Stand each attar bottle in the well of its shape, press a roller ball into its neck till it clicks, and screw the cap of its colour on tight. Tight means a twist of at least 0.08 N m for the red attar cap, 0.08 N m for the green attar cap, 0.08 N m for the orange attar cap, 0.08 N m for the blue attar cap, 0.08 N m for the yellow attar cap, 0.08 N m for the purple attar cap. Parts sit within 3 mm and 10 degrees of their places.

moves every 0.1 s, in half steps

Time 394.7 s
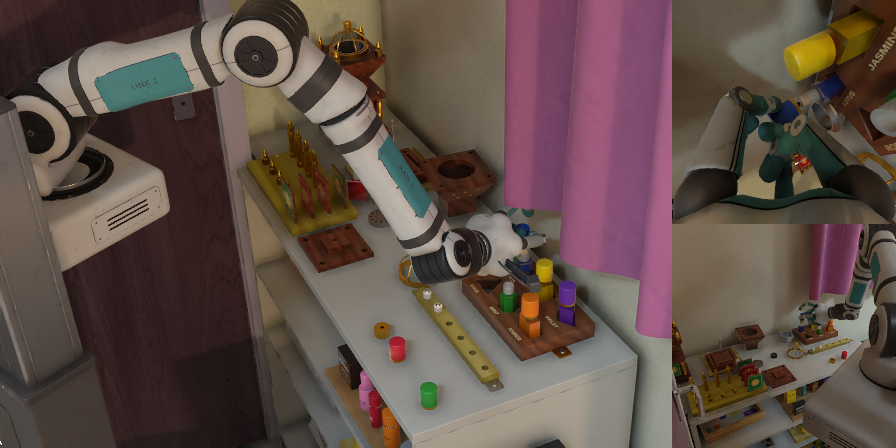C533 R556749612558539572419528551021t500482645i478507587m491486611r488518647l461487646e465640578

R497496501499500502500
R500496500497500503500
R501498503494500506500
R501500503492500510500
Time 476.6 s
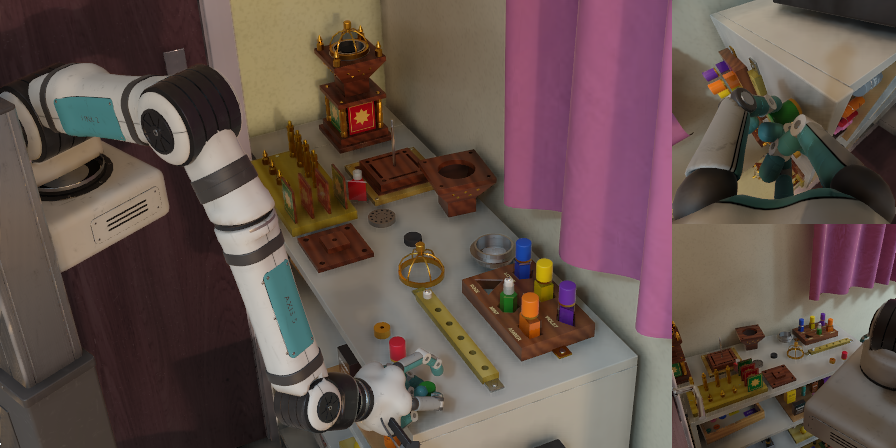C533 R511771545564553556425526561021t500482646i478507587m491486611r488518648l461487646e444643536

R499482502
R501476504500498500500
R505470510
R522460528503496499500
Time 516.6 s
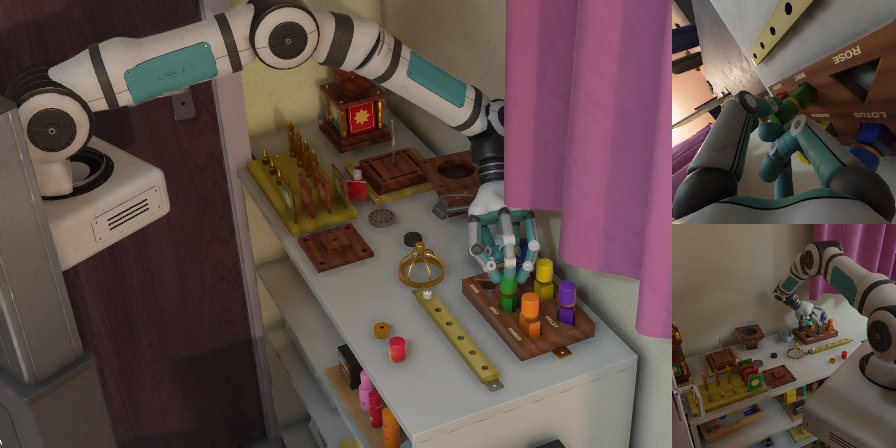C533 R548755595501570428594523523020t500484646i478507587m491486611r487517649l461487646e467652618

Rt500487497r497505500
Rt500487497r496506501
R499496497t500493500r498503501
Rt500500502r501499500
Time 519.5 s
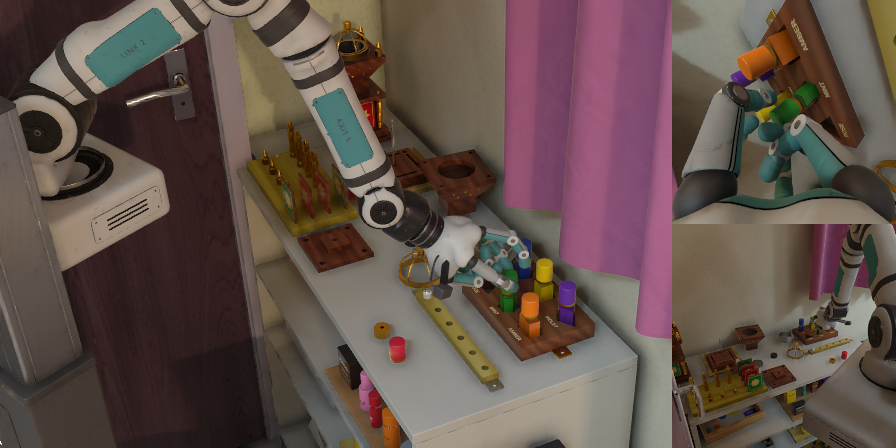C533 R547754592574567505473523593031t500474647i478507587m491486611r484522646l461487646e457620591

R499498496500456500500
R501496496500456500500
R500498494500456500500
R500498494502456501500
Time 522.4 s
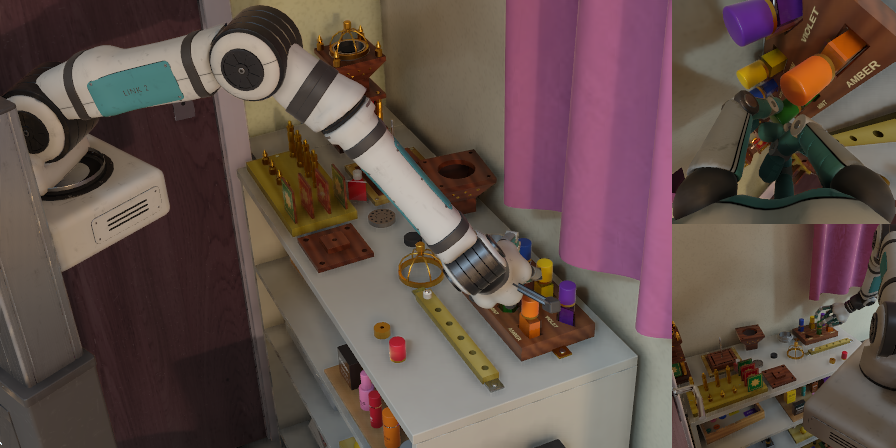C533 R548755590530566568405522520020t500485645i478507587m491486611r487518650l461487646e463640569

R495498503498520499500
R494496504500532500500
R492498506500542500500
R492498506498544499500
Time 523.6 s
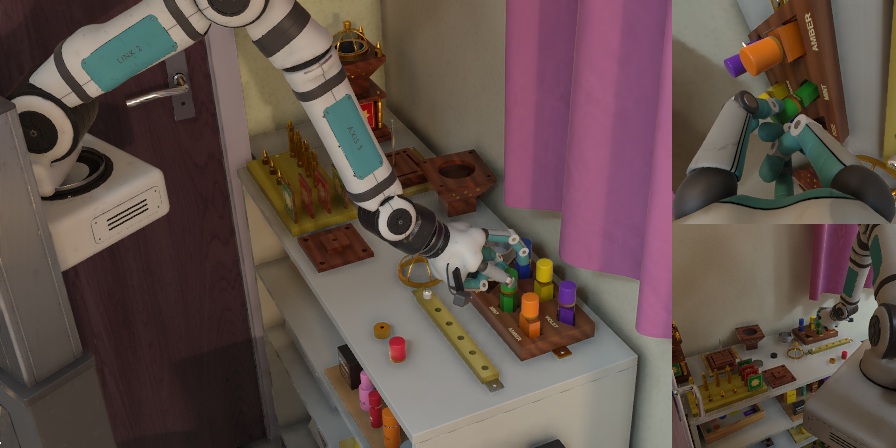C533 R547754592572567517458523588019t500485645i478507587m491486611r488518650l461487646e457621585

R496498505500544500500
R498498506500542500500
R498498506498542499500
R499498504498542499500
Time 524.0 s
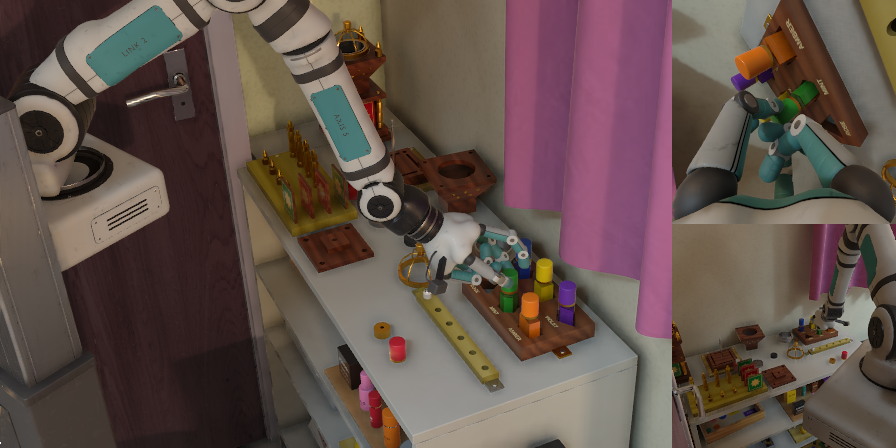C533 R546755592573568494487523596019t500485645i478507587m491486611r488518650l461487646e457620595

R499498504501542498500
R501498504501542498500
R501498504498544499500
R499498504498544499500
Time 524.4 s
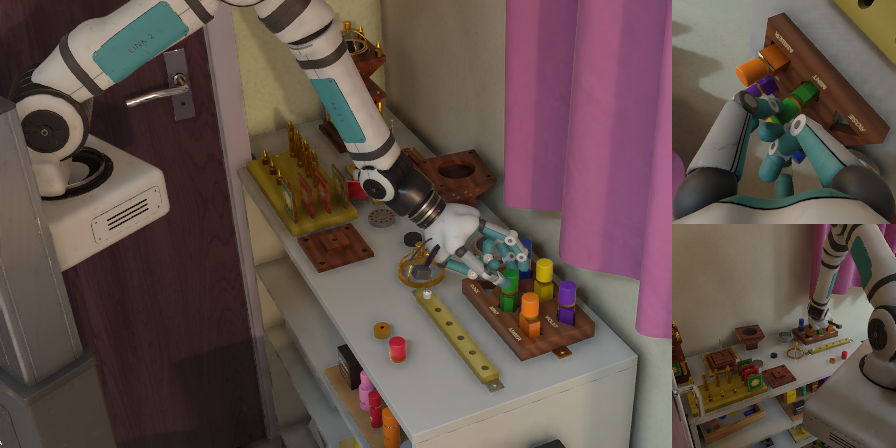C533 R547755593569567471517523596019t500485645i478507587m491486611r488518650l461487646e458621604

R501498504500546500500
R501498504500546500500
R500500506500546500500
R501498504500546500500
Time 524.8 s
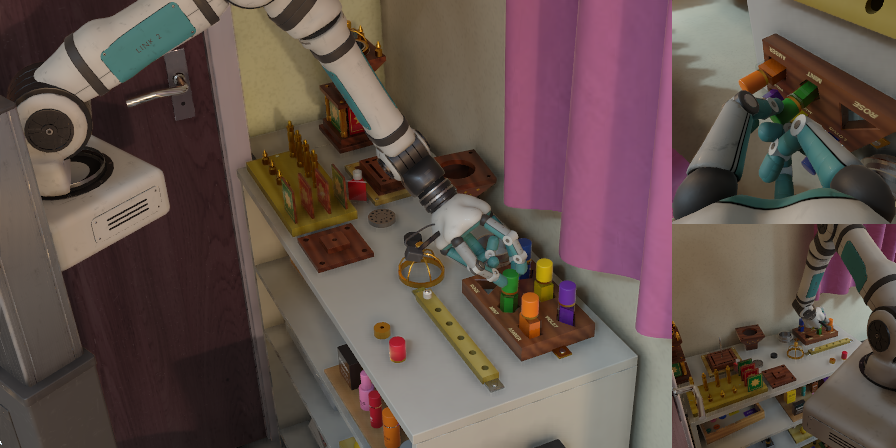C533 R547755594555567451548523585019t500485645i478507587m491486611r488518650l461487646e459626612

R501498503500546500500
R501498503500546500500
R503500503500546500500
R503500503500546500500
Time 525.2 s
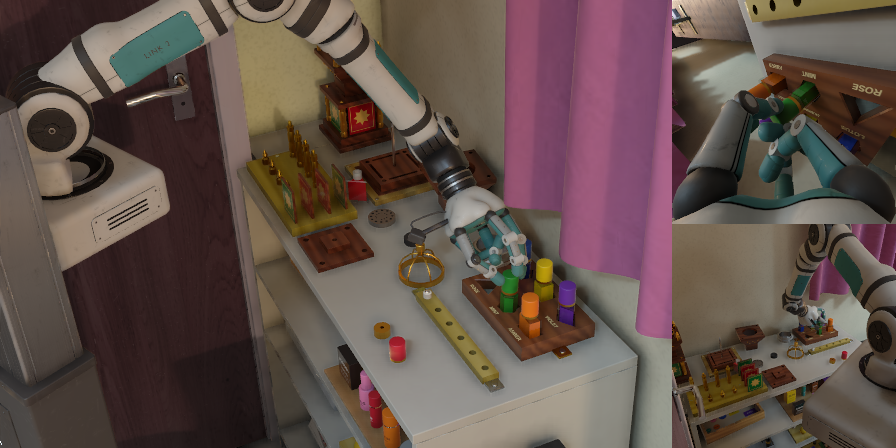C533 R548755594536567435574523564019t500485645i478507587m491486611r488518650l461487646e461633617

R503498503500546500500
R503498503501546503500
R504498501504544501500
R503498499506542502500
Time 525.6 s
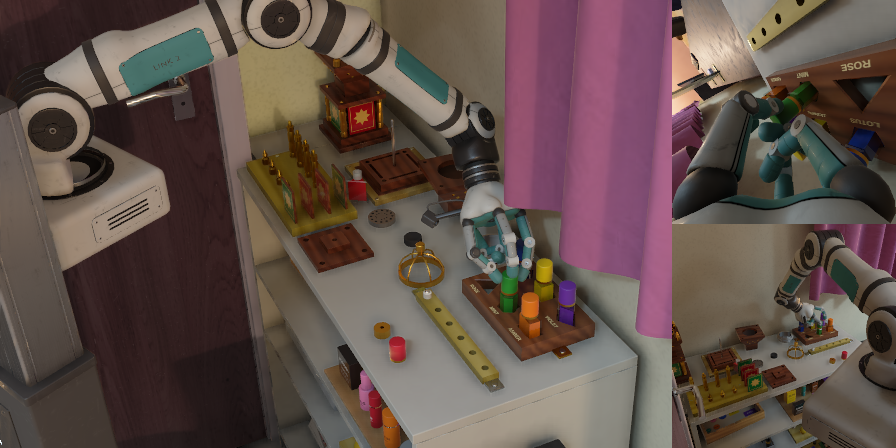C533 R548755595512569428590522536019t500485645i478507587m491486611r487518650l461487646e465644619

R503498499504534501500
R500498500502522501500
R498498499500510500500
hold
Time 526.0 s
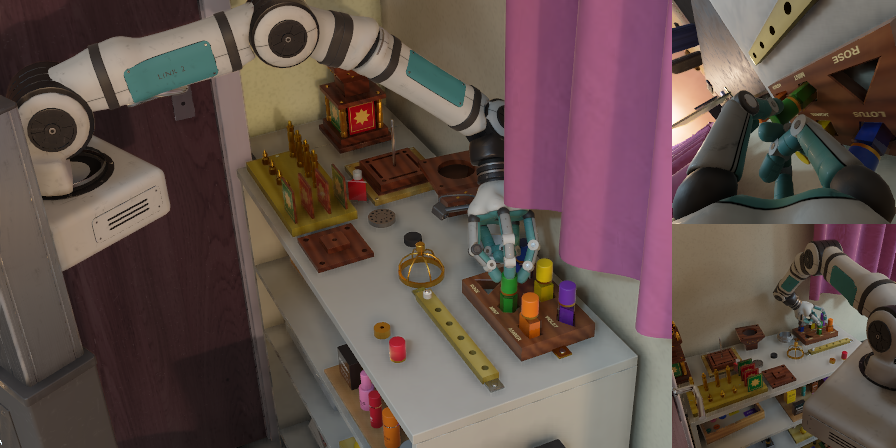C533 R548755595501570428595522523020t500485645i478507587m491486611r487518650l461487646e467652618

hold
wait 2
R497498497
hold
hold
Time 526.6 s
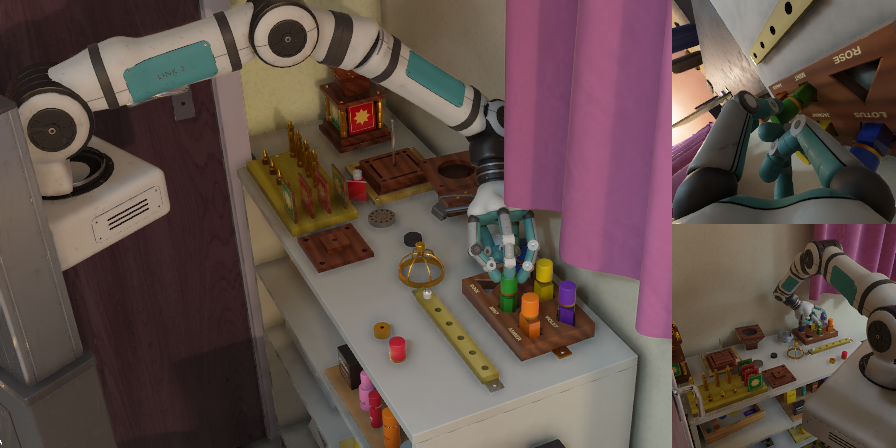C533 R548755595501570428595522524020t500485645i478507587m491486611r487518650l461487646e467652618

Rt500496501r506488493
Rt500485500r494507499
Rt500487497
R498498499t500487496r496509499
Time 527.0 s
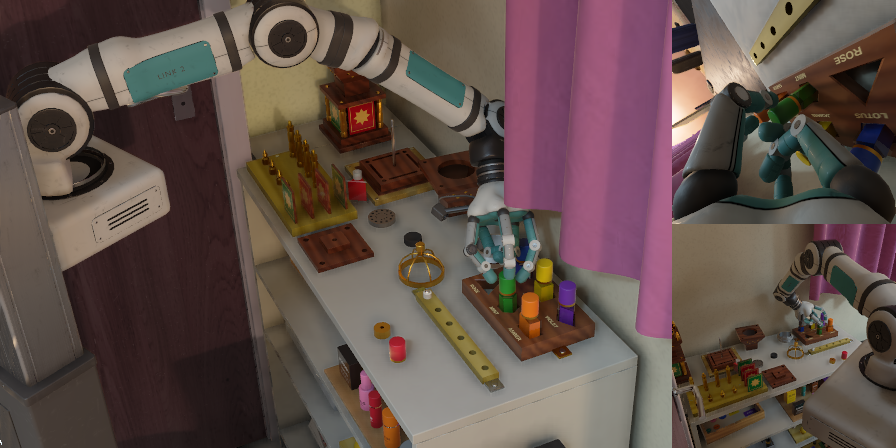C533 R548755595501570428595523524030t500474645i478507587m491486611r484520648l461487646e467652618

Rt500498500r499504498
Rt500503503r501499498
Rr501498499
Rr501498500
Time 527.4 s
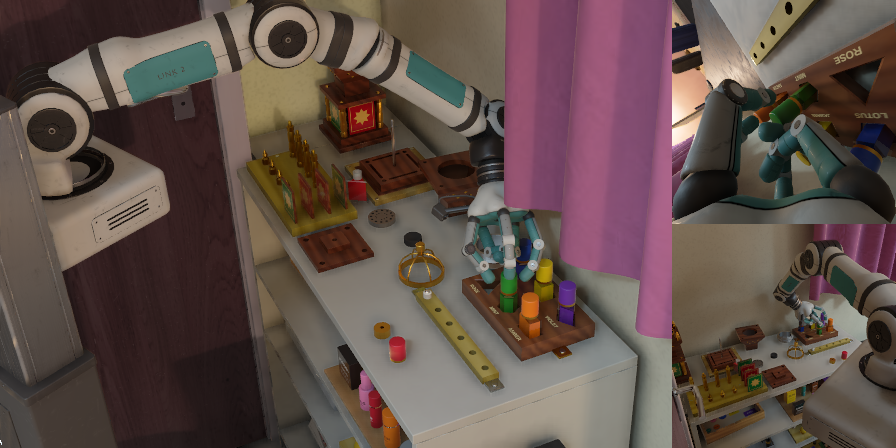C533 R548755595501570428595523524032t500473646i478507587m491486611r484523646l461487646e467652618

hold
hold
hold
R496498499500490500500
R494498498498476499500
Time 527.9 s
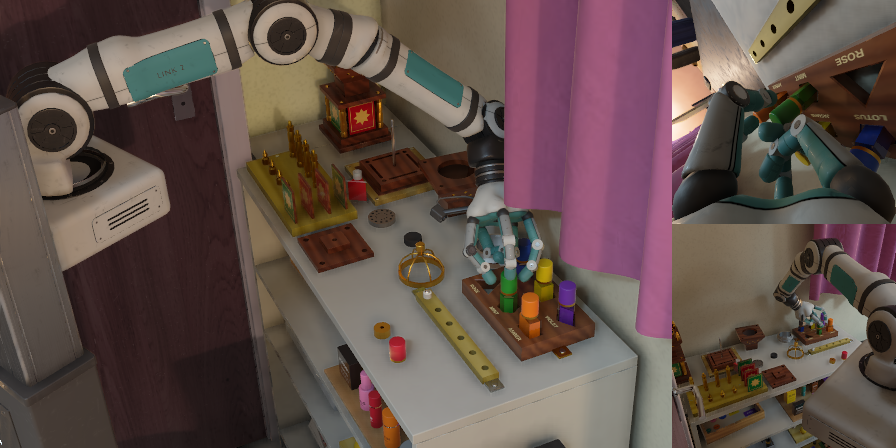C533 R548755594505569428593523529030t500474646i478507587m491486611r484522647l461487646e467651618

R492496497497460497500
R490496499495450496500
R490496499496446499500
R491496497498446499500
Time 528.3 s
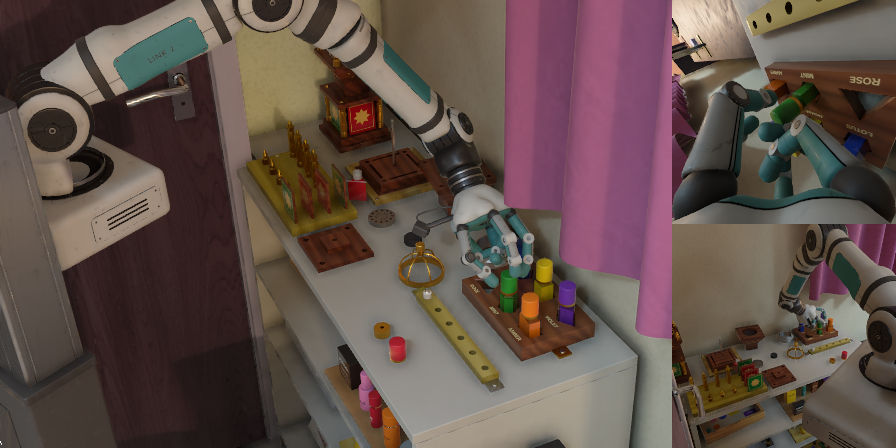C533 R547755594532567433577523560030t500474646i478507587m491486611r484522647l461487646e463638618

R492496493500446500500
R492498493500444500500
R494498494501446498500
R494498494503448499500
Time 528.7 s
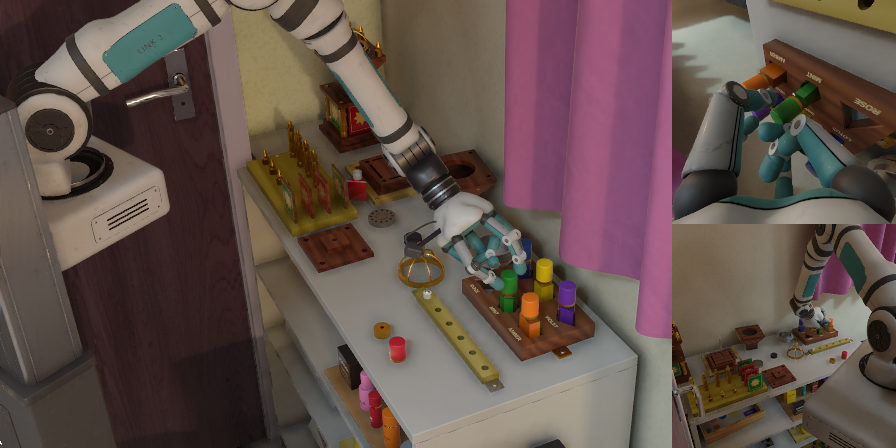C533 R547755594556567451547522585030t500474646i478507587m491486611r484522647l461487646e459627613

R494498492500450500500
R496498492500452500500
R497496495500456500500
R498496493500456500500
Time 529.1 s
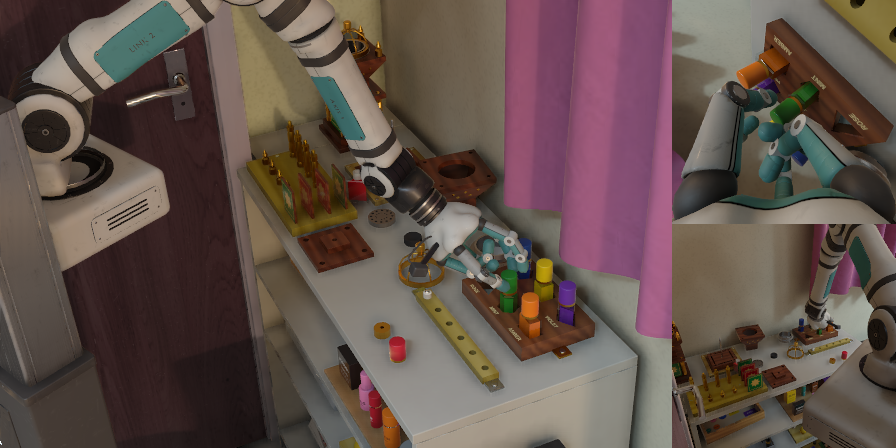C533 R547754593569567473515523596030t500474646i478507587m491486611r484522647l461487646e458622605

R498496493500456500500
R498498493500458500500
R497498495501458498500
R499498496501458498500
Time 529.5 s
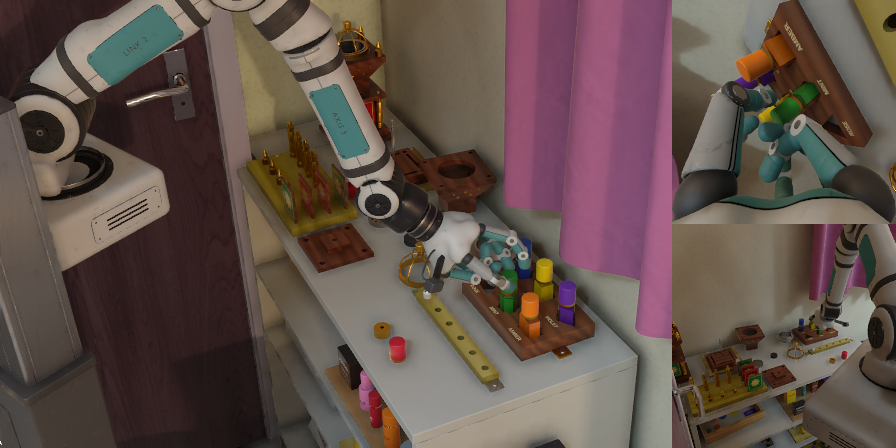C533 R547754592574567496485523596030t500474646i478507587m491486611r484522647l461487646e457620596

R500498494500458500500
R500498494500458500500
R500498494500456500500
R499498496500456500500
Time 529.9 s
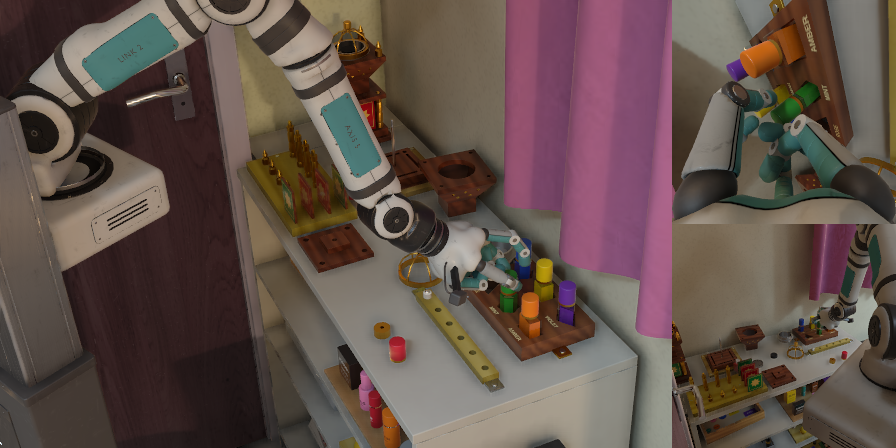C533 R547754591572567518456523587030t500474646i478507587m491486611r484522647l461487646e457621587

R499498496502456501500
R501496496502456501500
R502496494500454500500
R501498496501450498500
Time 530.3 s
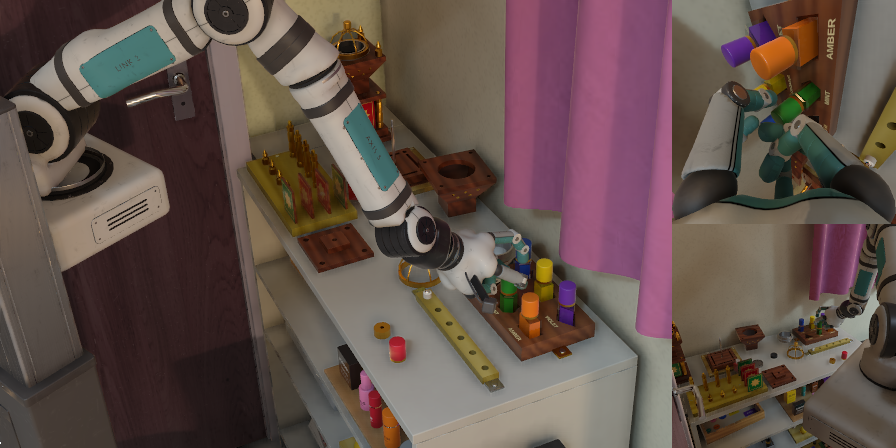C533 R548754591562567541430522568030t500474646i478507587m491486611r484522647l461487646e458624578

R501498496501446498500
R502498494500444500500
R504498495500444500500
R503500497500450500500
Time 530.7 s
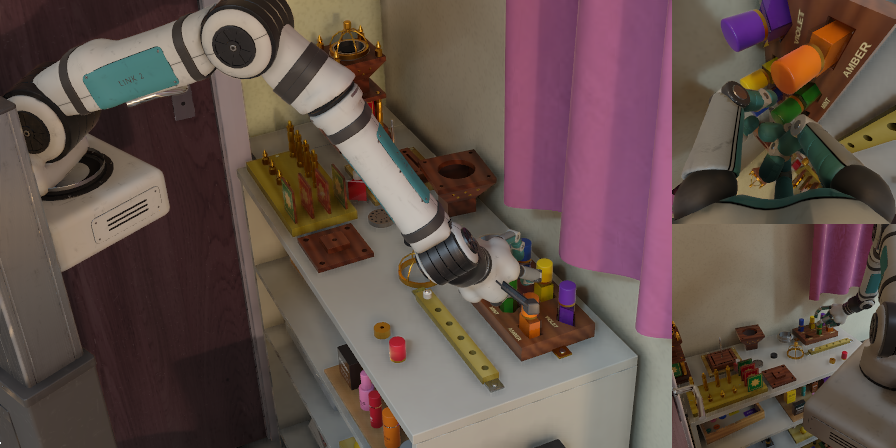C533 R548754590540567562409523535030t500474646i478507587m491486611r484522647l461487646e460633571

R501498498500460500500
R498498499500474500500
R498498499500488500500
hold
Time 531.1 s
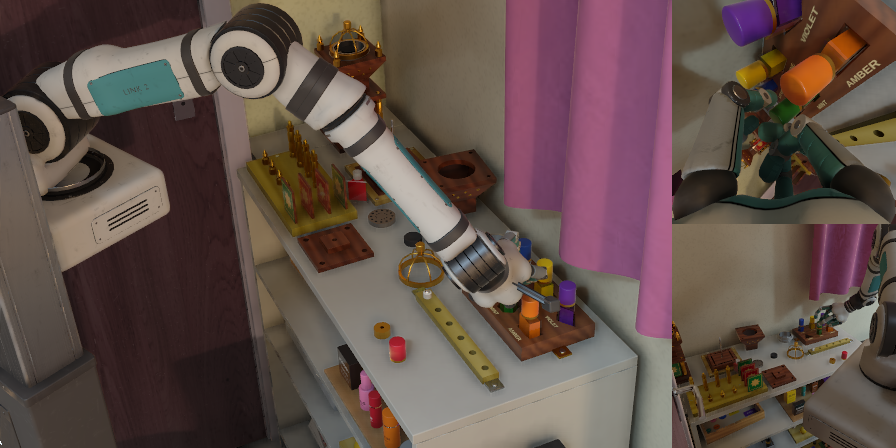C533 R548755590530567568404522520030t500474646i478507587m491486611r484522647l461487646e462639569

hold
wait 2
R497496501
R497496503
hold
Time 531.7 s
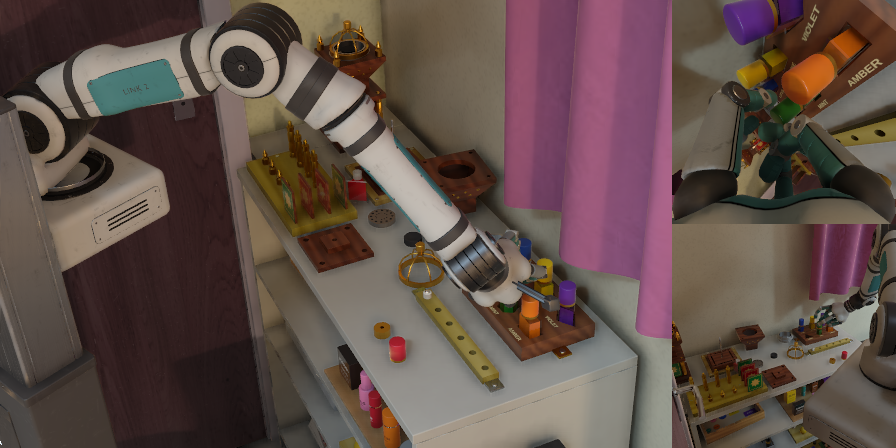C533 R548754590530567568405522520030t500474646i478507587m491486611r484522647l461487646e462639569

hold
R498498499
hold
Rt500510500r505492500
hold
Rt500508500r505493500
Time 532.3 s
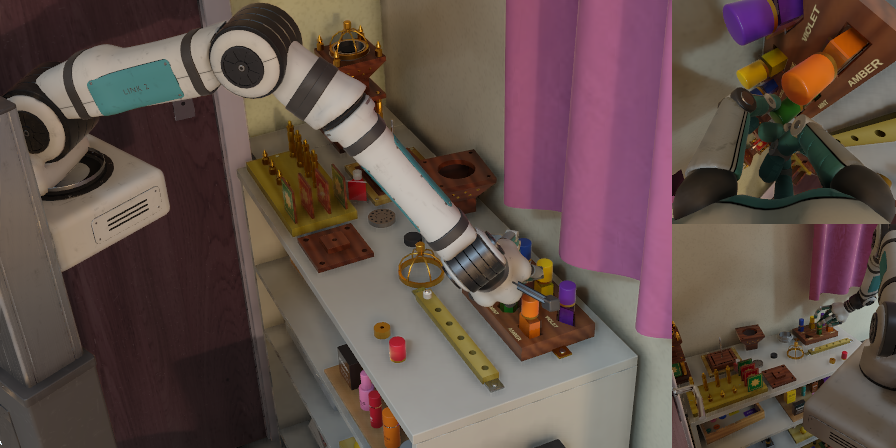C533 R548754590530567568405522520022t500481647i478507587m491486611r487517648l461487646e462639569

Rt500505500r505494499
Rt500507499r507490497
Rt500510497r508489495
Rt500512495r509486493
Rt500513492r510484490
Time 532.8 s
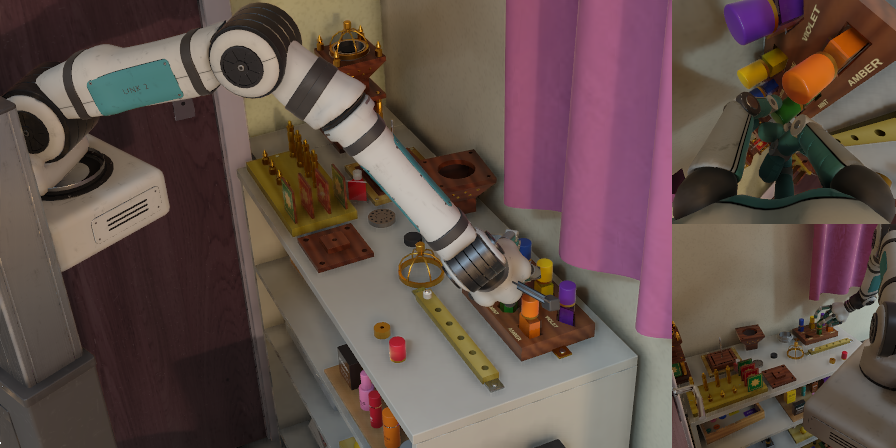C533 R548754590530567568405522520020t500483648i478507587m491486611r489517649l461487646e462639569

Rt500514490r510483489
hold
hold
hold
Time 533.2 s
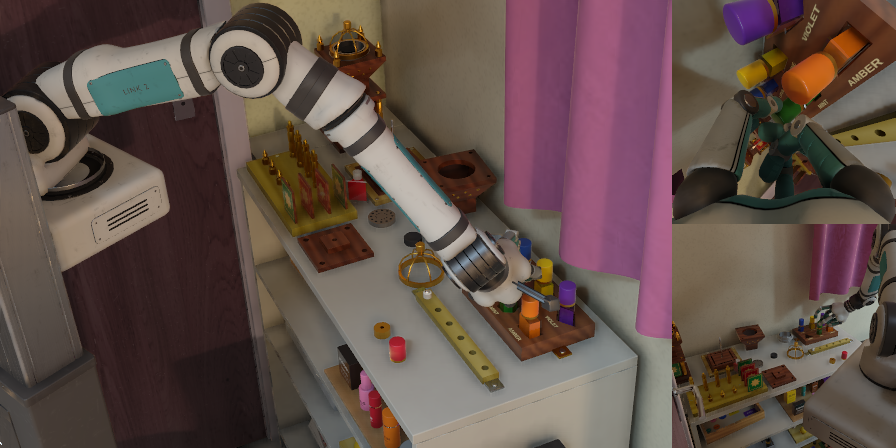C533 R548754590530567568404522520020t500484646i478507587m491486611r489518649l461487646e462639569

hold
R496498501498510499500
R495498503498520499500
R495498503501532498500
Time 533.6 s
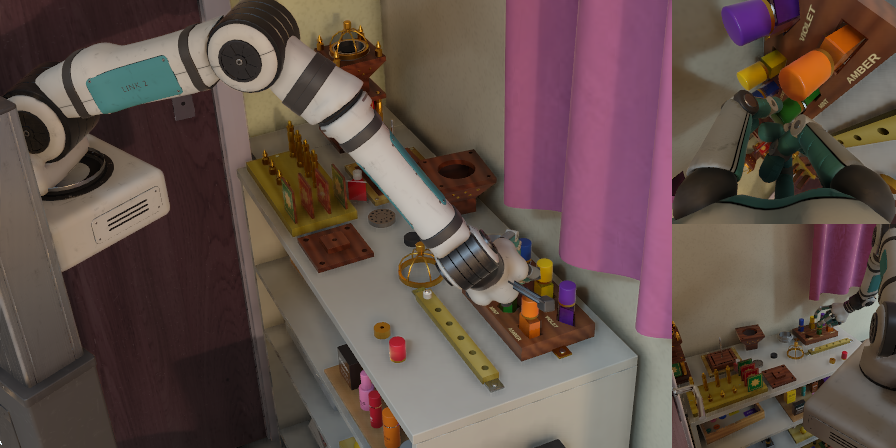C533 R548754591534567565406522526020t500484646i478507587m491486611r489518649l461487646e462636570

R493498502501540498500
R491498503498544499500
R492498504498544499500
R492498504498544499500
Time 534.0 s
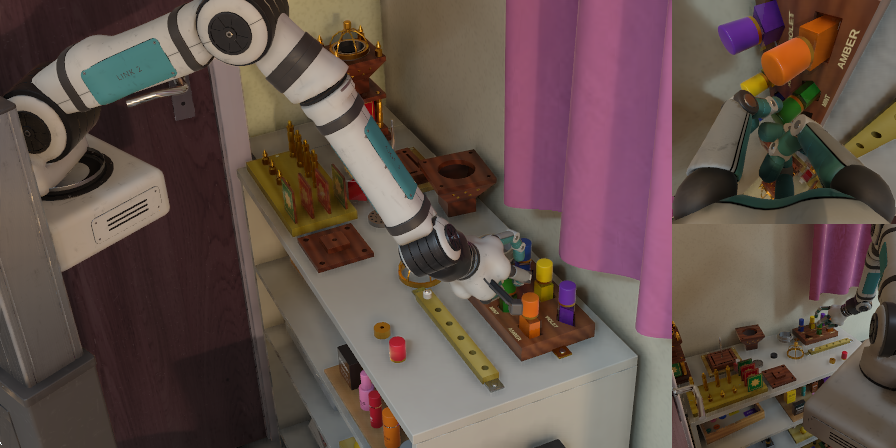C533 R548754591553567552419523554020t500484646i478507587m491486611r489518648l461487646e459628574

R492498504498546499500
R494498504499546497500
R494498504501544498500
R494498504500544500500
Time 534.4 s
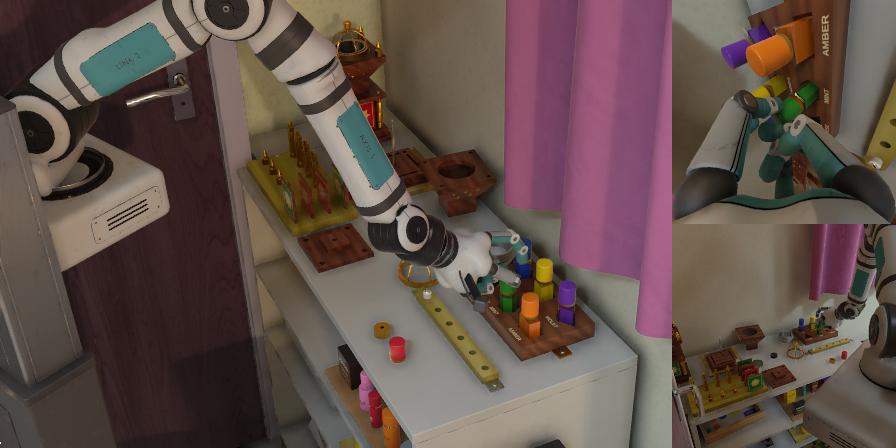C533 R547754591568567531441523578020t500484646i478507587m491486611r489518649l461487646e458623581

R496498505500544500500
R496498505498544499500
R496498505498544499500
R496498505500544500500
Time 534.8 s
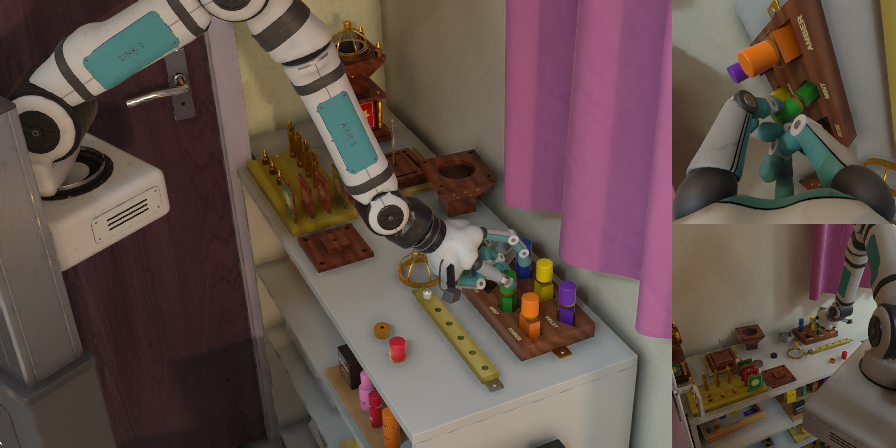C533 R547755592574567508469523592020t500484646i478507587m491486611r489518649l461487646e457620590

R496498505500544500500
R498498506498542499500
R499498504498542499500
R499498504500544500500
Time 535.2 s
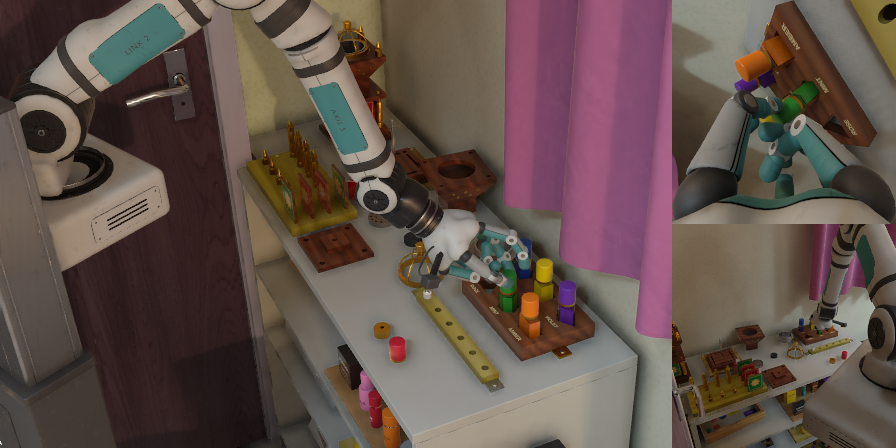C533 R547755593573567488495523597020t500484646i478507587m491486611r489518649l461487646e457621600

R499498504500546500500
R499498504500546500500
R501498504500546500500
R501498504498546499500
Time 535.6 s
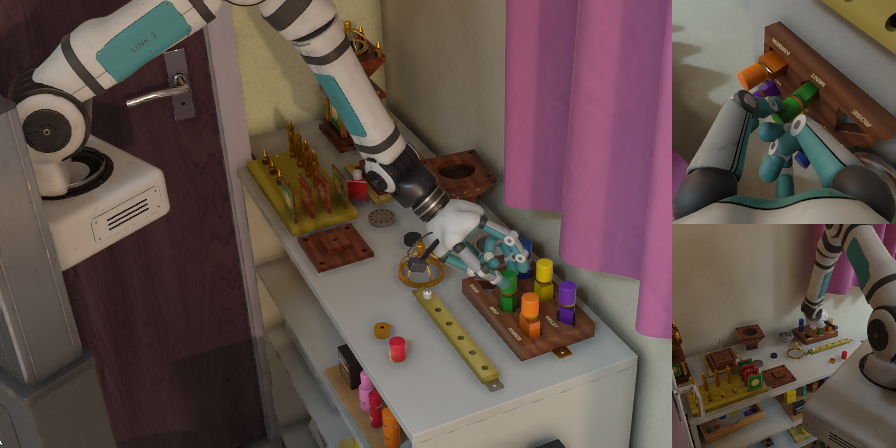C533 R547754593564567462530523592020t500484646i478507587m491486611r490518648l461487646e458623608

R501500504498546499500
R501500504500546500500
R501500504500546500500
R501500504499546502500
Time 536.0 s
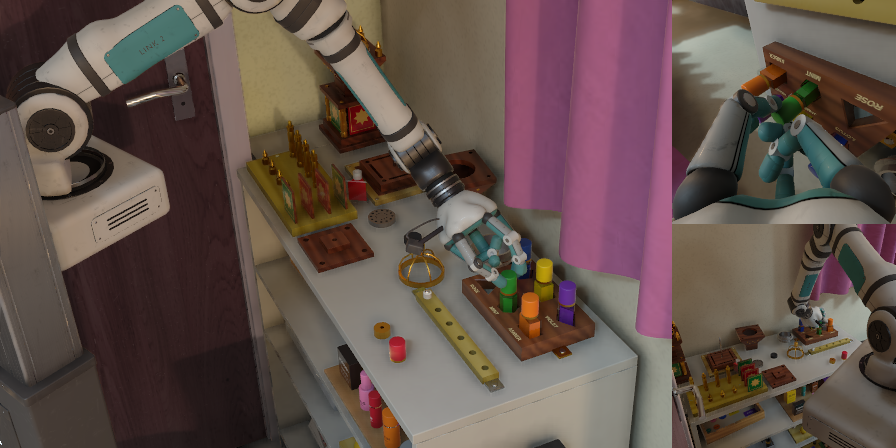C533 R547755594548567443559523577020t500482647i478507587m491486611r492517647l461487646e460629615

R501500504499546502500
R501500503500546500500
R502500501502546501500
R504500501502546501500
